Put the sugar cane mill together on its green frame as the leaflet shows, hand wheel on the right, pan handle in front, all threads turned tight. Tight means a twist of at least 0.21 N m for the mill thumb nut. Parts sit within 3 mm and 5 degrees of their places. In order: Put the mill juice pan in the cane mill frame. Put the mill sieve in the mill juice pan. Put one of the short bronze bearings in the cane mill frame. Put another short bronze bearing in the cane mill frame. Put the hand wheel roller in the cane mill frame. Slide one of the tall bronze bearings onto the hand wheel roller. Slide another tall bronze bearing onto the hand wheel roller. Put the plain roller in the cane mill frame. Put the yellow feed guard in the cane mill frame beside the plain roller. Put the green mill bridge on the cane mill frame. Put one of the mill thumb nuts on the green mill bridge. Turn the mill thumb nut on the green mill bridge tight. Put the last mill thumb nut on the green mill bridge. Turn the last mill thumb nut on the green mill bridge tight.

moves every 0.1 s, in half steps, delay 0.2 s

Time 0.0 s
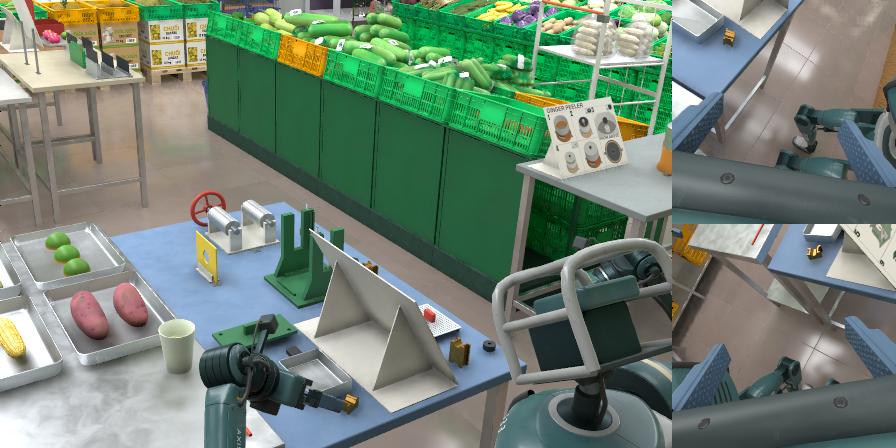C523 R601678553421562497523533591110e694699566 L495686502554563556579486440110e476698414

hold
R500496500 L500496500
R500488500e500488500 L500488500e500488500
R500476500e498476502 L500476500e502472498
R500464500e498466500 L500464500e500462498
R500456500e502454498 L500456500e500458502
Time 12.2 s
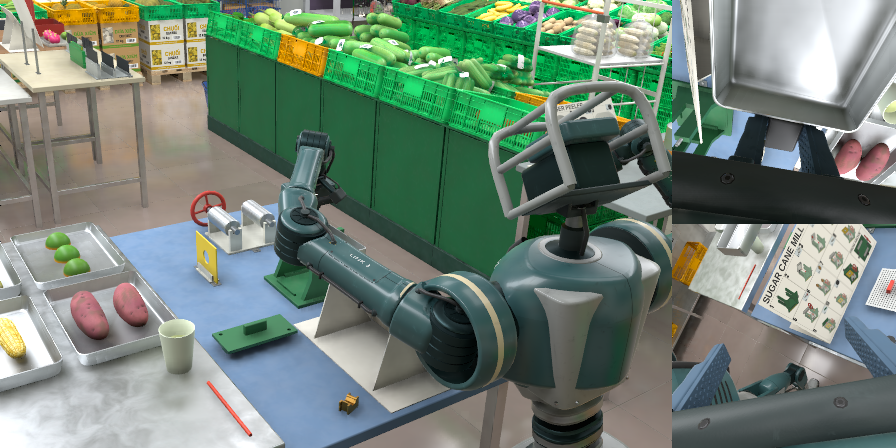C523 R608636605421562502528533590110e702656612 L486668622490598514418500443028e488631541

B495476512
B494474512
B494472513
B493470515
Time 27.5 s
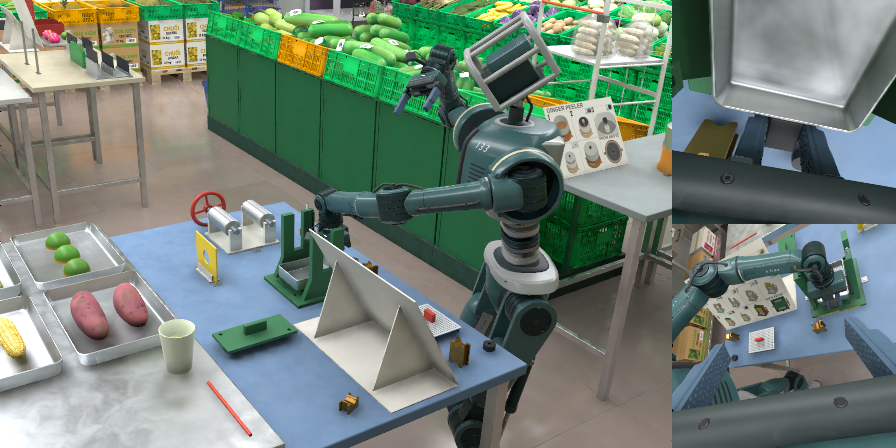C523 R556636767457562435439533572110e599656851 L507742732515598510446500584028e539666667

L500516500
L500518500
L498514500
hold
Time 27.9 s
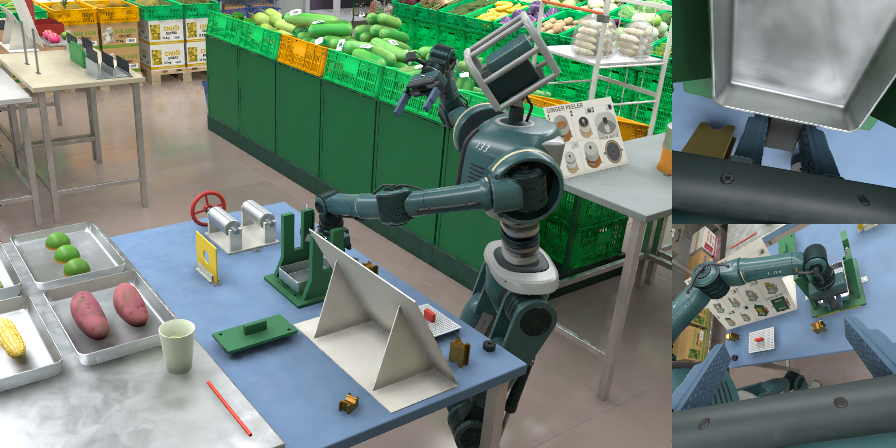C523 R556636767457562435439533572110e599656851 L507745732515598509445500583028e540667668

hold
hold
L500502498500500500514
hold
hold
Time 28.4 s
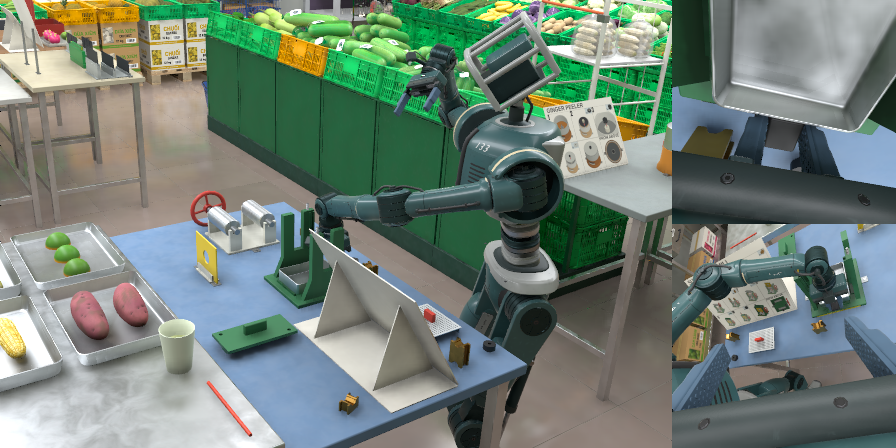C523 R556636767457562435439533572110e599656851 L507746732515598509445500583028e540668668

hold
L500500500
L500482500
L500458500
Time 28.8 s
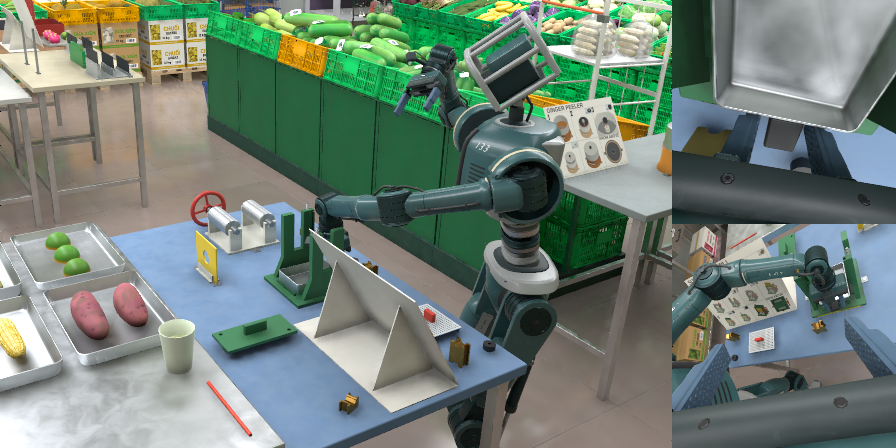C523 R556636767457562435439533572110e599656851 L507746732515598509445500583042e540668668

L500434500
L500418500
L500410500
L500408500
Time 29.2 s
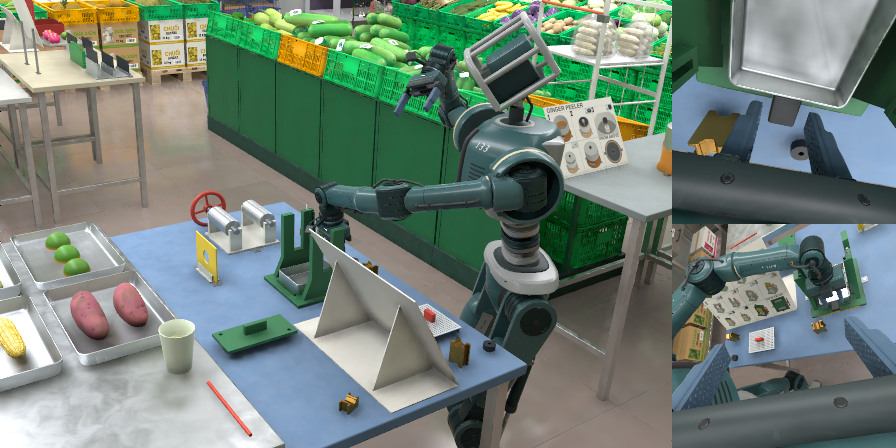C523 R556636767457562434439533572110e599656851 L507735732514599509445500583042e539663666

L500408502
L500410502
L500410500
L500410500
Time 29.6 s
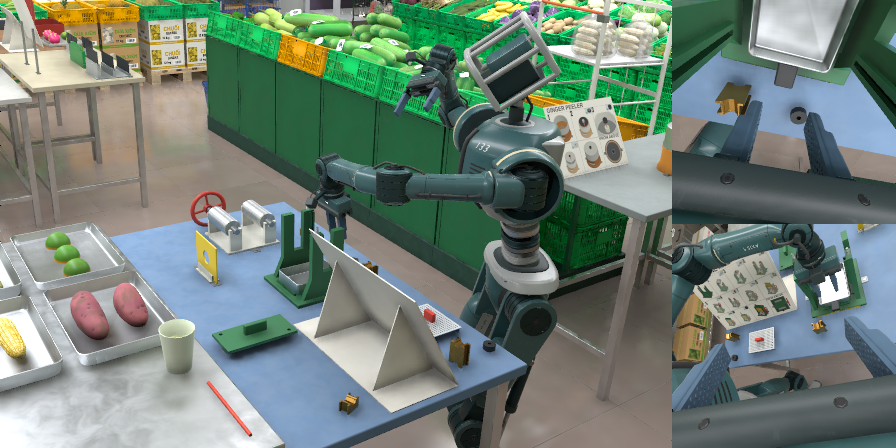C523 R556636767457562434439533572110e599656851 L507715732514599509445500583042e537652663

L500410500
L500416500
L500448500
hold
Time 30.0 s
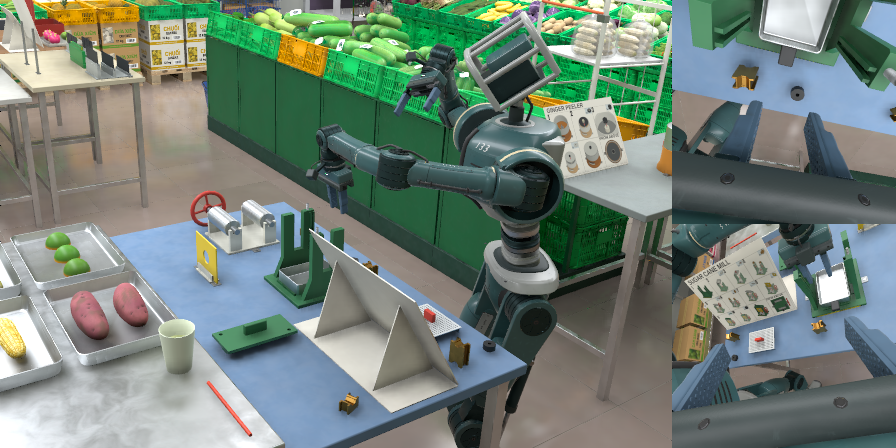C523 R556636767457562434439533572110e599656851 L507695732514599509445500583042e538642662

hold
hold
hold
hold
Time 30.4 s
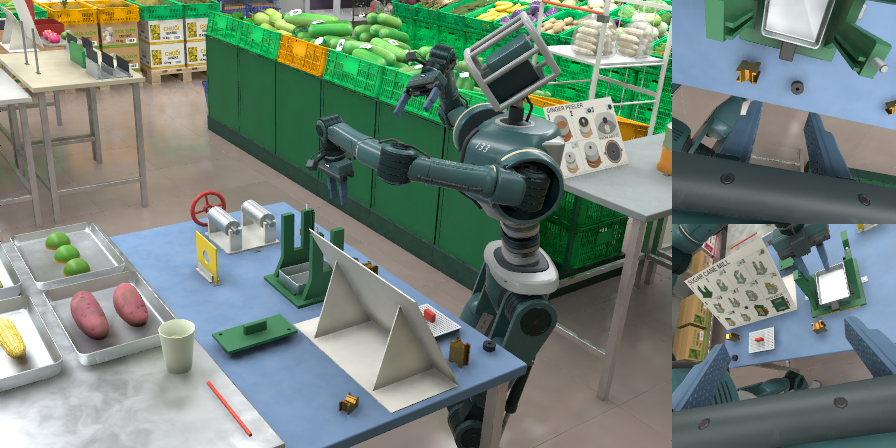C523 R556636767457562435439533572110e599656851 L507690732515599509445501584042e538639663

L510492454
L523484407
L526480387
L528482387
L528482389e530486393
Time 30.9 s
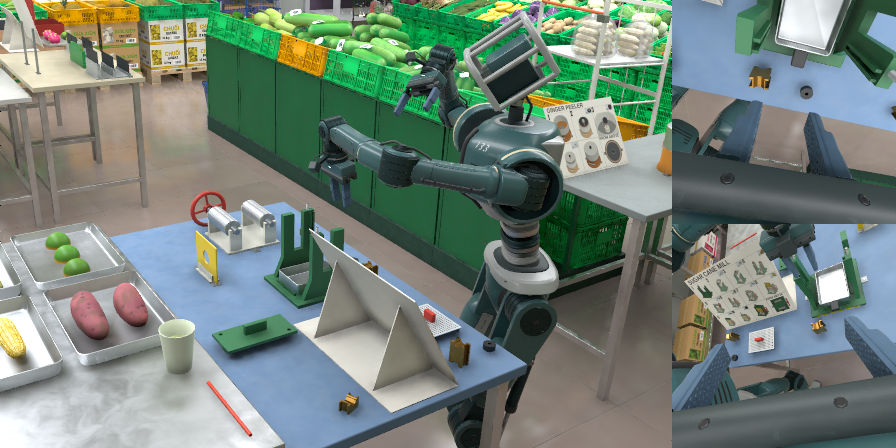C523 R556636767457562434439534572110e599656851 L510689722514599509445501584042e539637652

L528480391
L530480389
L528482389
L528482389
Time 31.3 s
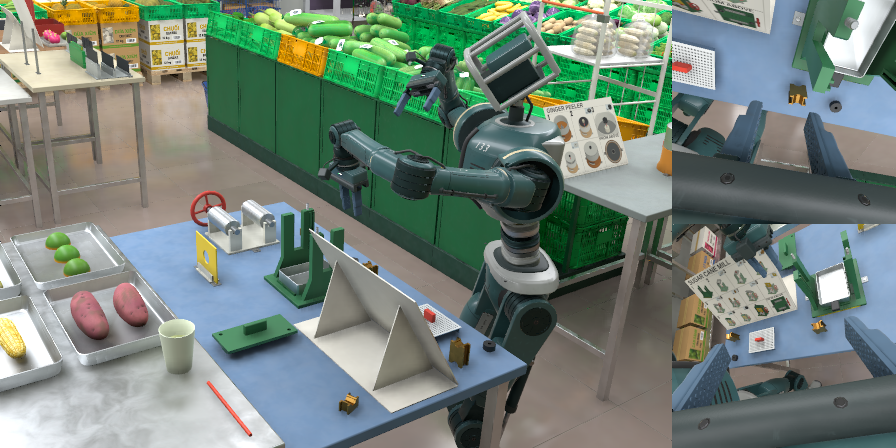C523 R556636767457562434439534572110e599656851 L516685698514599509445500583042e546635628

L528482387
L528482389
L528482389
L528480389
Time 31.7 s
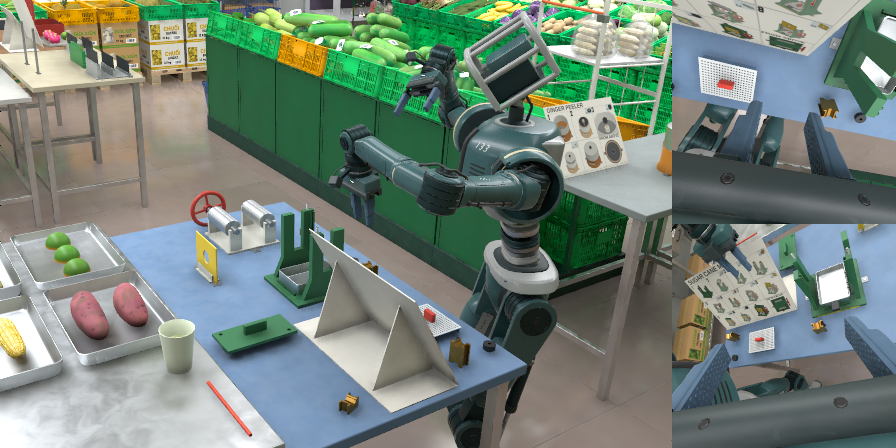C523 R556636767457562434439534572110e599656851 L523681674514599509445500583042e559635608

L526482397
L518490435
hold
hold
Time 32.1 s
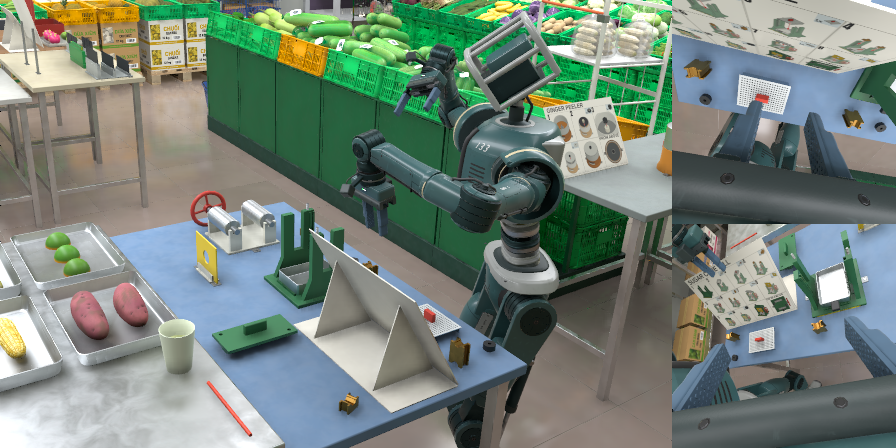C523 R556636767457562434439534572110e599656851 L530677650515598510445500583042e575638594

hold
hold
hold
R496500500498498500500
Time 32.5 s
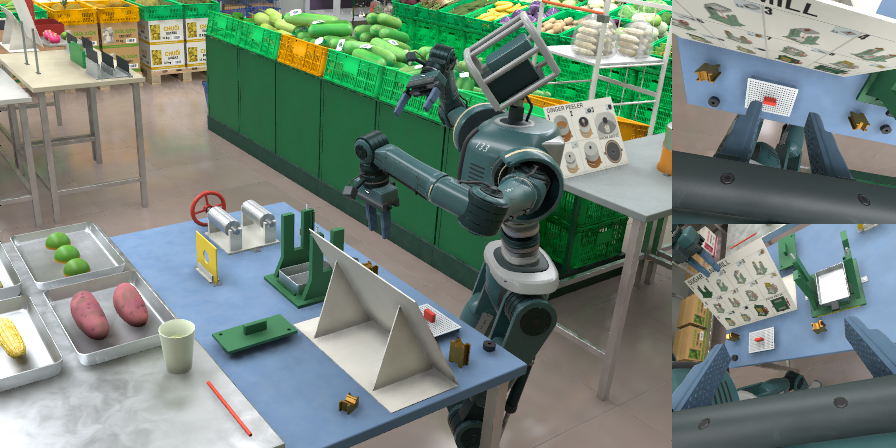C523 R556636767457562434439534572110e599656851 L530676648515598509445500584042e577638593

R492500498496498500500
R486502496494496498500
R482502497492494498500e484520497
R480502495488494498500e476530493 Le504490500
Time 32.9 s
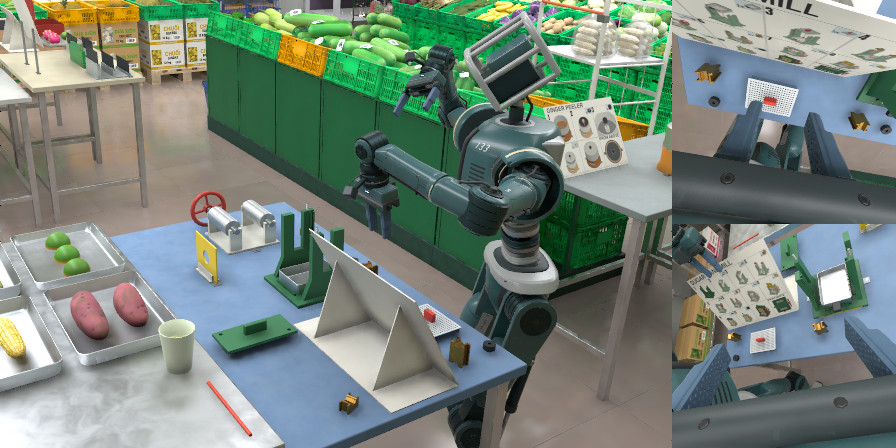C523 R555635767457561433439535571110e599657851 L530676648515598509445501584042e577638593

R476502493486492498500e474532491
R472506489486490498500e472532489
R467508485486490498500e470532487
R463510479486488496500e463536485
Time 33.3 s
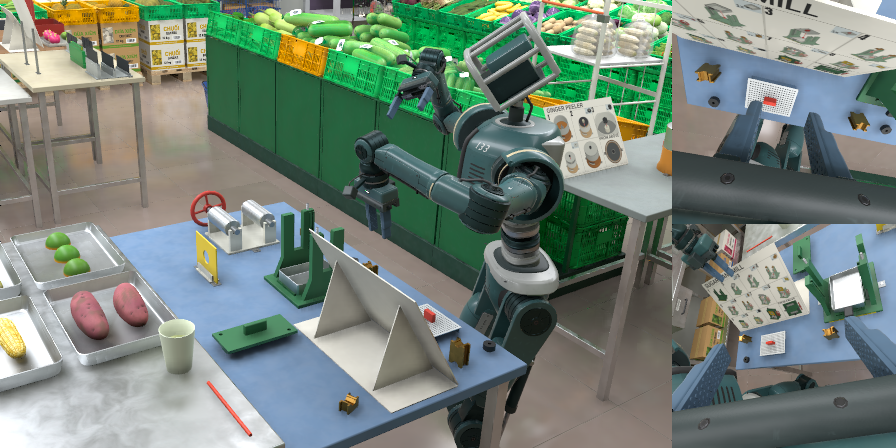C523 R550636765462556426435541564110e595662849 L530676648515598509445500584042e577637593

R461512473484486497500e457536479
R459516465484486499500e453538474
R459520457486484498500e449536470
R460524447488482498500
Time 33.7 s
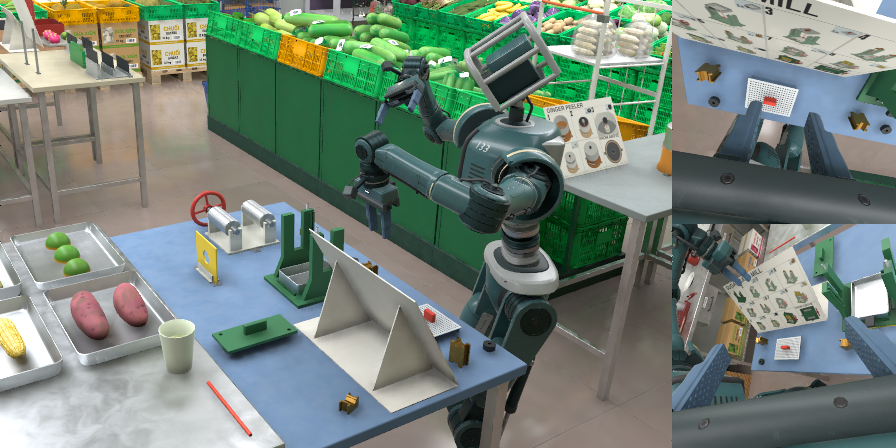C523 R543638761471547417431550552110e586670845 L530676648515598509445500584042e577637593

R460528435488480498500
R465530423490478498500
R471534413492478500500e440520452
R479538403496476502500e440514450
